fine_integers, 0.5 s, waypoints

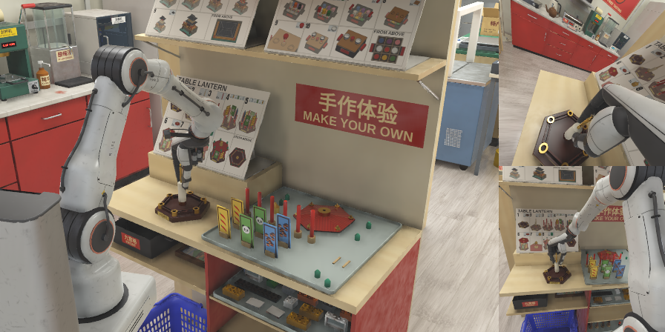R 663 -7 108, -5 6 -100, 78 62 -1, 9, tips 20 44 176, 22 85 178, 10 64 89, -14 61 80, -31 59 72. Base. Camera -814 -572 831, 90 21 -39, 22 -97 0
66306,-657,10825,-13366,-27621,-422,910,2000,4418,17620,2239,8519,17781,965,6398,8900,-1421,6092,7974,-3102,5905,7192,0,0,0

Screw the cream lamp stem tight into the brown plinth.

66049,-673,10731,-20222,-23343,-526,0,2359,5572,17369,2396,7448,17454,960,6401,8882,-1457,6061,7983,-3021,5857,7239,-13,-4,1
